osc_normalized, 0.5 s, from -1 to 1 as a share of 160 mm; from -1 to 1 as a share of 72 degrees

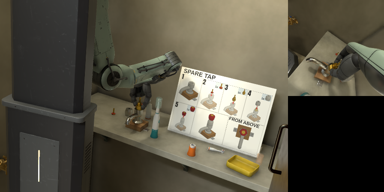R 480 -125 114, 0 0 -100, 32 95 0, 13, tips 21 33 148, 21 77 150, 8 54 76, -13 52 67. Camera -1039 -495 758, 91 21 -36, 27 -96 11

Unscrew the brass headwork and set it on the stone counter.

[0.000, -0.008, -0.004, -0.001, -0.001, -0.561, 0.59, -0.015, -0.040, 0.008, -0.006, 0.038, 0.003, 0.000, -0.010, 0.074, 0.000, -0.020, 0.071]
